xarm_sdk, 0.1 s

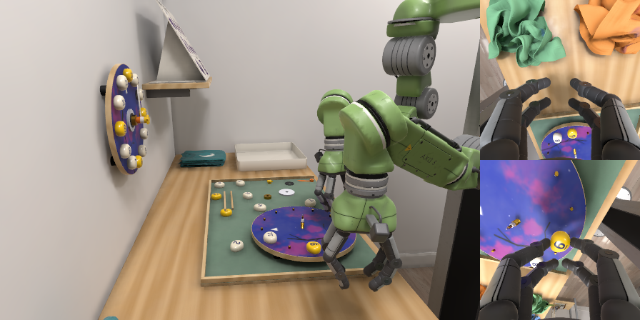R 350 34 99, -5 16 -99, -95 -32 -1, 28, tips 18 -21 147, 18 23 147, -18 10 144, -18 -10 144. L 430 339 123, 0 0 -100, 98 -18 0, 29, tips 19 23 147, 18 -23 146, -18 -23 146, -18 22 146. Base. Camera 643 784 463, -5 -96 -29, -100 6 -2
right.set_servo_cartesian([350.1, 33.5, 99.0, -179.5, 9.5, -71.3])
right.set_gripper_position(186)
right.move_thumb(18.2, -21.0, 147.2)
right.move_index(18.4, 22.5, 147.3)
right.move_middle(-18.4, 10.2, 144.1)
right.move_ring(-18.4, -10.2, 144.0)
left.set_servo_cartesian([430.4, 339.0, 123.0, -180.0, 0.2, 79.8])
left.set_gripper_position(198)
left.move_thumb(18.6, 22.8, 146.6)
left.move_index(18.4, -22.6, 146.4)
left.move_middle(-18.4, -22.8, 146.5)
left.move_ring(-18.4, 22.3, 146.4)
base.move(0.0, 0.0, 0.0)

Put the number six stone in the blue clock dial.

right.set_servo_cartesian([328.1, 39.0, 83.5, -180.0, 9.8, -62.3])
right.set_gripper_position(87)
right.move_thumb(18.2, -12.7, 145.0)
right.move_index(18.4, 10.5, 143.6)
right.move_middle(-18.4, 10.1, 144.1)
right.move_ring(-18.4, -9.9, 144.1)
left.set_servo_cartesian([430.9, 339.0, 122.8, -180.0, 0.1, 79.8])
left.set_gripper_position(197)
left.move_thumb(18.6, 22.2, 146.5)
left.move_index(18.4, -22.9, 146.5)
left.move_middle(-18.4, -23.2, 146.6)
left.move_ring(-18.4, 22.2, 146.3)
base.move(-0.1, 0.0, 0.0)
